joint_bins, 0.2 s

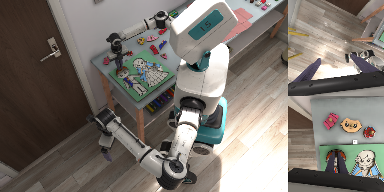R joints 86 30 -97 70 -91 80 -96, 565 -202 43, 0 0 -100, -68 -73 0, 10. L joints -3 113 16 113 116 -93 27, 349 404 267, 0 0 -100, 0 -100 0, 128. Torso joints 305. Base. Camera 84 754 1304, 17 -52 -84, -96 -28 -2

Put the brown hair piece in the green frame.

127 128 128 128 128 127 128 0 128 128 128 128 128 128 128 255 128 128 128 128
